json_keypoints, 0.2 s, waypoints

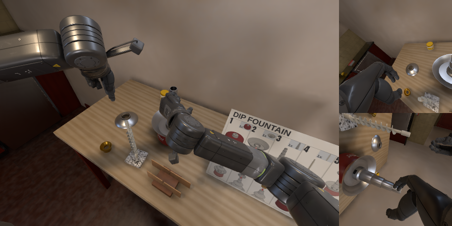R 487 62 285, 85 -33 -41, 36 93 -2, 60, tips 15 9 125, 24 85 125, 6 85 126, -10 40 66, -21 39 59. L 419 280 357, 1 1 -100, -81 -58 -1, 25, tips 16 -28 123, 23 -67 125, 6 -67 124, -10 -40 65, -21 -39 59. Base. Head 11 45. Camera 72 19 661, 70 14 -70, 20 -98 0
{"right": {"points": [384.8, 101.8, 333.8, 472.6, 24.2, 286.0, 501.2, 99.2, 284.2], "thumb": [14.8, 9.3, 124.5], "index": [24.1, 84.6, 125.5], "middle": [6.4, 84.5, 125.5], "ring": [-9.8, 40.3, 66.0], "little": [-21.4, 38.9, 59.5]}, "left": {"points": [418.2, 278.7, 477.4, 401.0, 266.6, 357.1, 437.3, 292.7, 357.6], "thumb": [15.8, -27.6, 123.2], "index": [23.3, -67.2, 124.5], "middle": [6.4, -67.3, 124.3], "ring": [-9.7, -40.1, 64.9], "little": [-21.5, -39.3, 58.6]}, "base": [0.0, 0.0, 0.000], "head": [0.200, 0.780]}

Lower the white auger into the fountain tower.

{"right": {"points": [391.1, 53.9, 363.6, 476.4, -24.3, 312.4, 507.1, 50.1, 313.0], "thumb": [14.9, 8.7, 124.5], "index": [24.0, 84.7, 125.5], "middle": [6.4, 85.1, 125.5], "ring": [-9.8, 40.3, 66.2], "little": [-21.5, 38.9, 58.9]}, "left": {"points": [397.6, 244.6, 441.2, 376.9, 229.5, 321.2, 418.7, 260.3, 321.3], "thumb": [15.3, -23.3, 124.6], "index": [23.8, -69.4, 125.6], "middle": [6.4, -69.5, 125.3], "ring": [-9.8, -40.1, 65.9], "little": [-21.5, -39.3, 59.6]}, "base": [-0.2, -0.1, 0.000]}
